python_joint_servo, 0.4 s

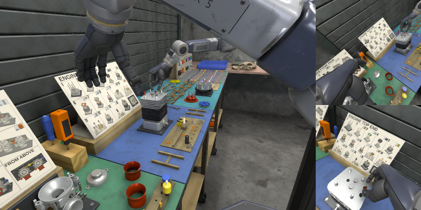R joints 34 72 -88 77 59 -48 44, 619 -78 195, -2 27 -96, 98 17 3, 8, tips 15 30 125, 15 64 125, 7 43 75, -10 40 66, -21 39 60. L joints 80 75 -55 81 92 -90 -20, 461 438 356, -6 -17 -98, -94 34 0, 96, tips 15 23 117, 21 -117 118, 4 -117 119, -13 -117 115, -28 -115 94. Torso joints 673. Base. Camera 231 735 457, 39 -84 -37, -91 -41 -4
right.servo_j([0.600, 1.254, -1.540, 1.351, 1.031, -0.833, 0.761])
right.gripper.move(0.008)
right.move_thumb(0.015, 0.030, 0.125)
right.move_index(0.015, 0.064, 0.125)
right.move_middle(0.007, 0.043, 0.075)
right.move_ring(-0.010, 0.040, 0.066)
right.move_little(-0.021, 0.039, 0.060)
left.servo_j([1.397, 1.317, -0.965, 1.407, 1.608, -1.575, -0.347])
left.gripper.move(0.096)
left.move_thumb(0.015, 0.023, 0.117)
left.move_index(0.021, -0.117, 0.118)
left.move_middle(0.004, -0.117, 0.119)
left.move_ring(-0.013, -0.117, 0.115)
left.move_little(-0.028, -0.115, 0.094)
torso.move(0.673)
base.move(0.000, 0.000, 0.000)

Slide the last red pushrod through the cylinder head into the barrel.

right.servo_j([0.535, 1.330, -1.537, 1.156, 1.072, -0.868, 0.685])
right.gripper.move(0.010)
right.move_thumb(0.015, 0.029, 0.125)
right.move_index(0.015, 0.065, 0.125)
right.move_middle(0.006, 0.043, 0.075)
right.move_little(-0.021, 0.039, 0.059)
left.servo_j([1.397, 1.316, -0.966, 1.407, 1.607, -1.574, -0.348])
left.move_index(0.022, -0.117, 0.118)
left.move_middle(0.003, -0.117, 0.118)
